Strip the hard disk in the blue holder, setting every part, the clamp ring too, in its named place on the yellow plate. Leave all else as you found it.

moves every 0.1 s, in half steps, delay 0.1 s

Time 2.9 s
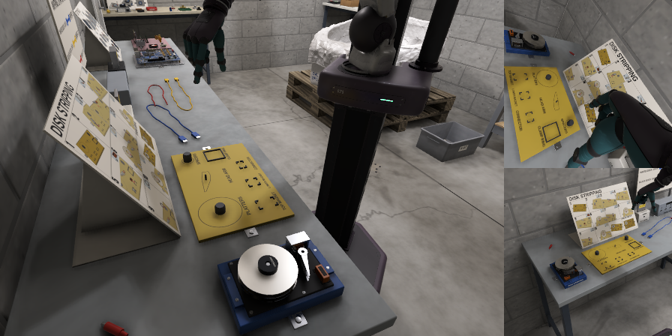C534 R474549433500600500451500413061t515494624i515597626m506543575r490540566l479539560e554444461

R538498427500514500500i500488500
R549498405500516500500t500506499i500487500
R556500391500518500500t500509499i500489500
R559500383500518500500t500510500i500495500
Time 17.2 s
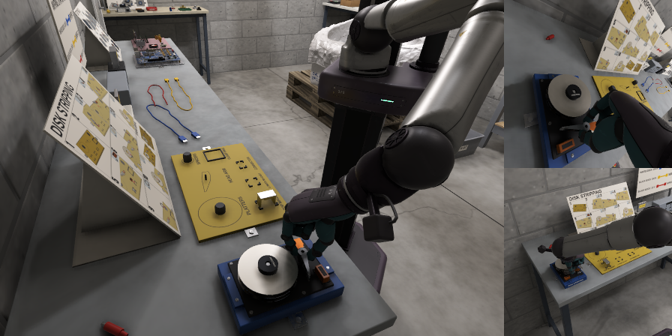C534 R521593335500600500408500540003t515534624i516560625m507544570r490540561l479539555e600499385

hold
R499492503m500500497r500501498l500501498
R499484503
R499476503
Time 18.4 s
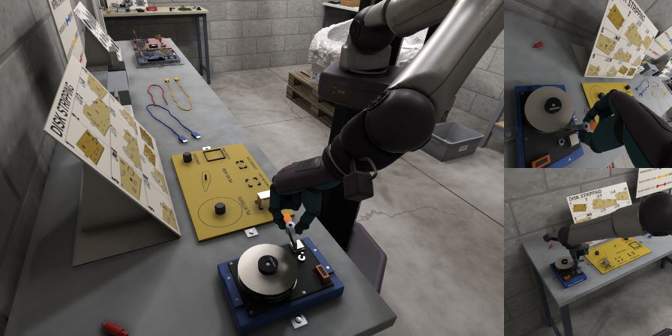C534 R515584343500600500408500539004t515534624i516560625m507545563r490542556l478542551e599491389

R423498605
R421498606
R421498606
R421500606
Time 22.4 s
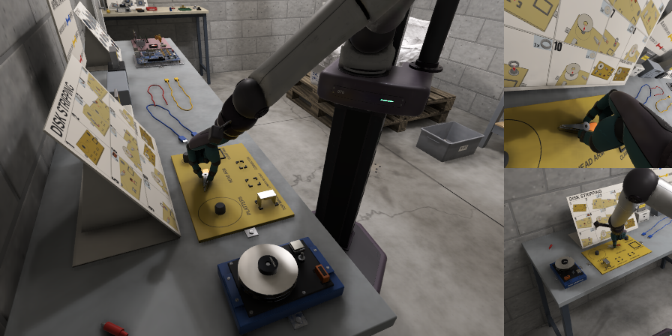C534 R472600399500600500408500540004t516534624i516560625m507545563r490543556l478542550e561487390

Rt500497500i500503500
Rt500496500i500504500
hold
Rm500500502r500499502l500499501
Rm500498507r500500504l501498505
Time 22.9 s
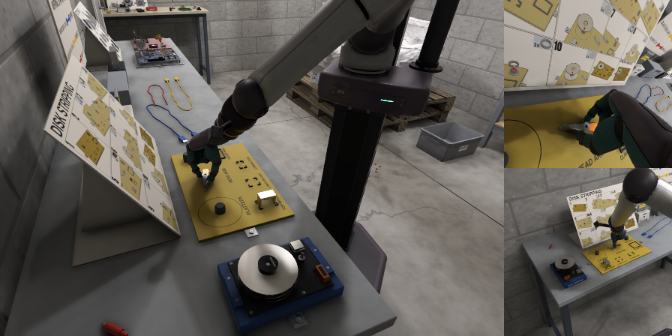C534 R472600399500600500408500539009t516530624i516564625m507545563r490543556l478542550e561487390

R501496502t499499500i499500500m500498508r500499504l500498504
R501482502m500498505r500498506l500500504
R504462498500496500500t499501500m499501505r500498507l501499505
R516442482500490500500t500506499i501495499m499501503r500499504
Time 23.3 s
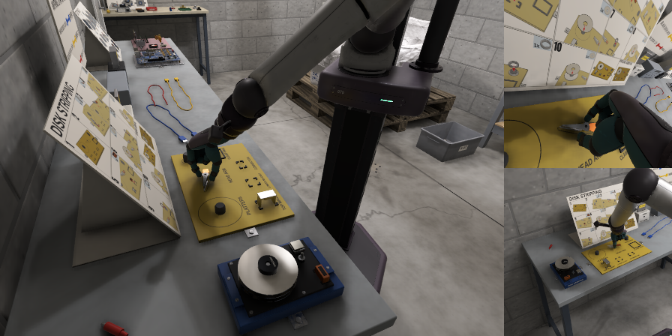C534 R472600399500600500408500540010t515529624i515565625m507543571r490541561l478540555e561486390

R532432462500484500500t500501500i500499500m500501503r500500502
R552440434500478500500t501506499i501494499m500501500r500500499
R570456414500476500500t500498501i500501501m500500501r500500501
R580476398500472500500
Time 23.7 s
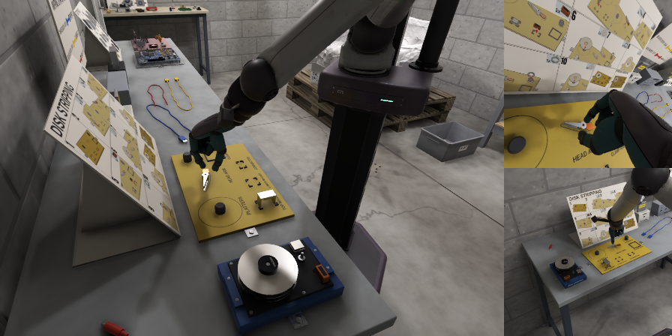C534 R476589394500600500405500532006t515532624i516562625m506544574r490540565l479539559e569478394

R583488395500470500500
R585496394500470500500i499501500
R585498394500468500500
R585500394500468500500
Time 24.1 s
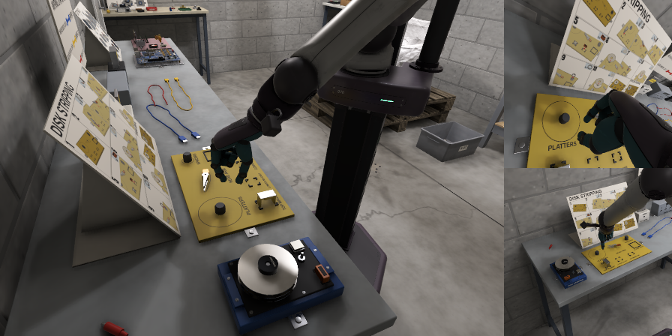C534 R491586375500600500401500515008t515530625i516563626m506543574r490540566l479539559e582477395

R584498392500466500500
R583500395499468498500
R582500393499468498500
R583500395497468499500
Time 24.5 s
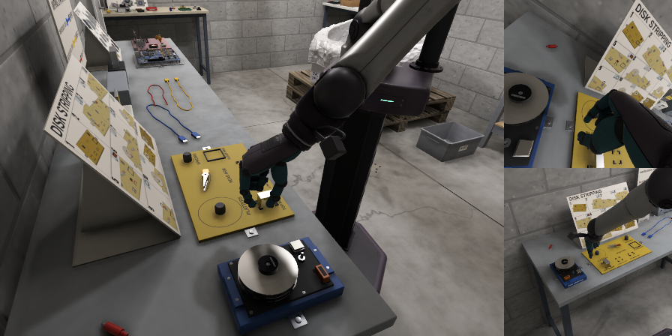C534 R504586358500600501400500497008t515530625i515564626m506543574r490540566l479539559e592478395

R583500395498468501500
R578502403498470501500
R570506414500474500500
R552512434499476498500
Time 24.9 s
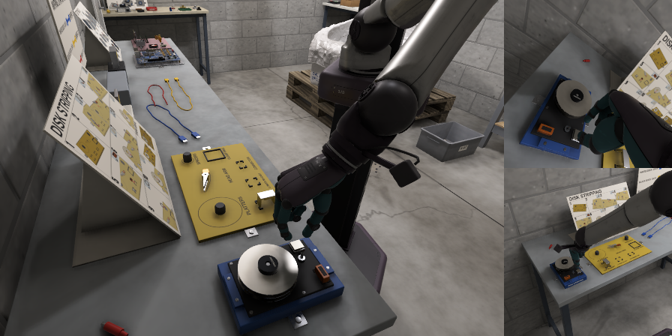C534 R521586337500600500403500476008t515530625i515564626m506543574r490540566l479539559e598481395

R537516454499480498500
R517512478499486498500
hold
R500500500498498501500
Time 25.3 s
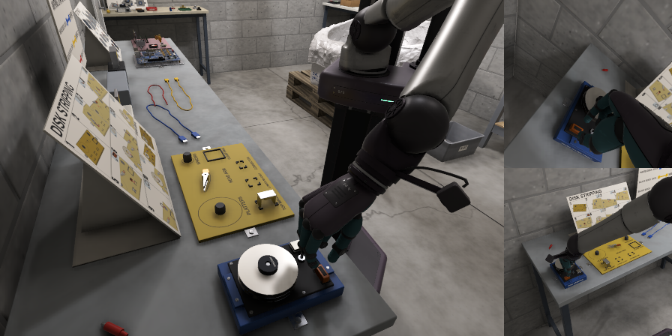C534 R528589328500600500406500465008t515530625i515564626m506543574r490540566l479539559e599483393

hold
hold
R499504503
R499512503
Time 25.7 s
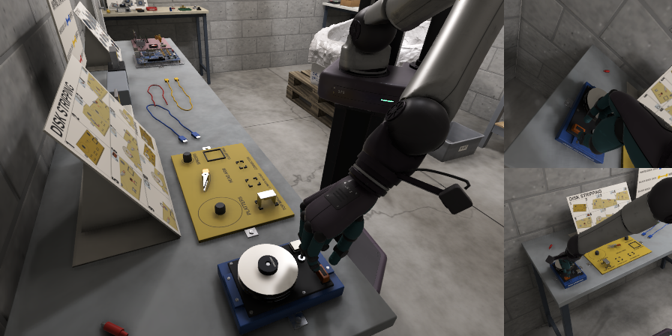C534 R529589327500600500407500463008t515530625i515564626m506543574r490540566l479539559e599483393

R499520503
R499522503
R499522503
R499518503
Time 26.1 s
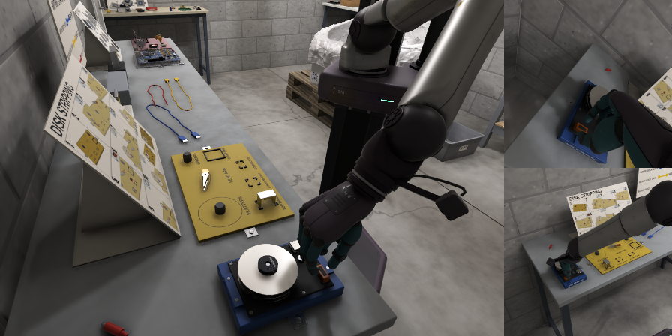C534 R529592327500600500407500463008t515530625i515564626m506543574r490540566l479539559e599485392

R501510502
hold
hold
Rt500506500i501494500
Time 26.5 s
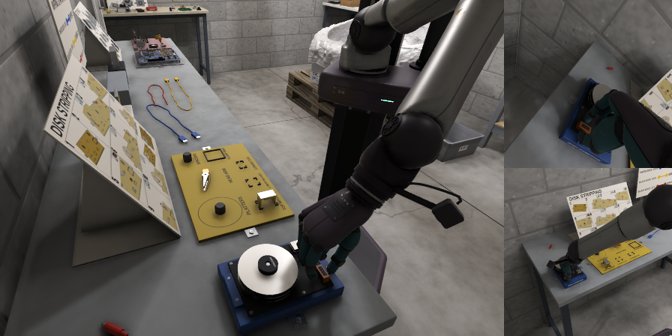C534 R529595327500600500407500463008t515530625i515564626m506543574r490540566l479539559e599487391

hold
Rt500506500i501494500
Rt500502500
Rt500506498i500494498m500500499r500500499
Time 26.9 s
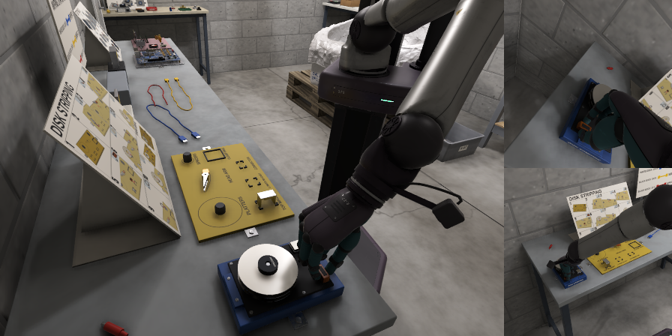C534 R529595327500600500407500463002t515535625i516559626m506543574r490540566l479539559e599487391

Rt500510496i501490496m500500497r500500497l500500498
hold
Rt501510497i502490497m500500497r500500497l501500497
Rm500500497r500500497
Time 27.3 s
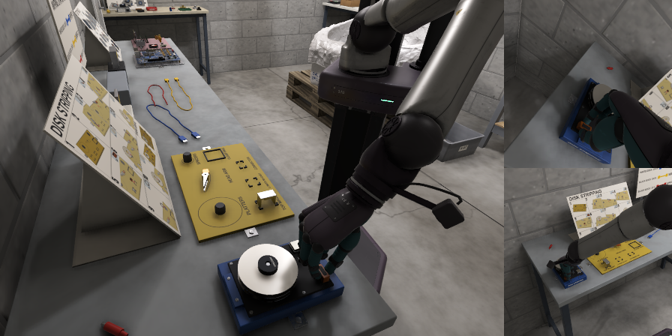C534 R529595327500600500407500463000t515536624i516558625m506544572r490540564l479539557e599487391

Rm500500497r500500497l501501497
hold
Rm500500497r500500497l500500498
Rm500500497l500500498
R500488504
